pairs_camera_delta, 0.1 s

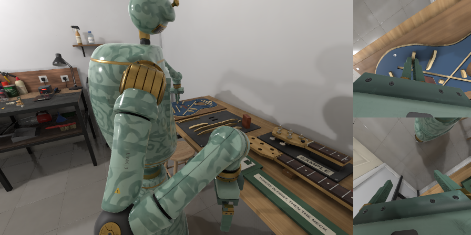R 126 249 462, 3 90 43, 8 -43 90, 110. L 9 -150 1452, 4 91 42, 96 9 -27, 6. Base. Camera 511, -4 -91 -42

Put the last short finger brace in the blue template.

R: position x=+0 y=+0 z=+0 | L: position x=+0 y=+5 z=+2 rotation rx=+0.1 ry=+0.0 rz=+0.0 grip=-6 | base forward=+0 left=+0 turn_left=+0.0
